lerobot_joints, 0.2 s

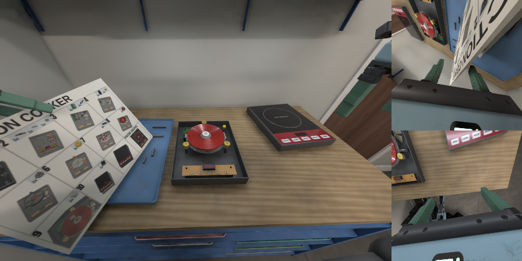R joints 25 128 17 103 130 -92 21, 402 -420 1155, 0 0 -100, 0 -100 0, 110. L joints 108 73 -52 102 -69 76 22, 528 337 1126, 43 -58 -69, 30 82 -49, 60. Torso joints 392. Base. Camera 204 -11 1304, 75 -10 -65, -13 -99 0
{"right_j1.pos": 24.6, "right_j2.pos": 128.0, "right_j3.pos": 17.4, "right_j4.pos": 103.2, "right_j5.pos": 129.8, "right_j6.pos": -92.0, "right_j7.pos": 21.1, "right_grip.pos": 100, "left_j1.pos": 108.1, "left_j2.pos": 72.8, "left_j3.pos": -51.7, "left_j4.pos": 102.4, "left_j5.pos": -69.1, "left_j6.pos": 75.6, "left_j7.pos": 21.7, "left_grip.pos": 54, "t1.pos": 392.0, "forward.pos": 0.0, "left.pos": 0.0, "turn_left.pos": 0.0}

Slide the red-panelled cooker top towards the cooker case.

{"right_j1.pos": 24.6, "right_j2.pos": 128.0, "right_j3.pos": 17.5, "right_j4.pos": 103.2, "right_j5.pos": 129.8, "right_j6.pos": -92.0, "right_j7.pos": 21.1, "right_grip.pos": 100, "left_j1.pos": 108.1, "left_j2.pos": 72.8, "left_j3.pos": -51.7, "left_j4.pos": 102.5, "left_j5.pos": -69.1, "left_j6.pos": 75.5, "left_j7.pos": 21.8, "left_grip.pos": 54, "t1.pos": 392.0, "forward.pos": 0.0, "left.pos": 0.0, "turn_left.pos": 0.0}
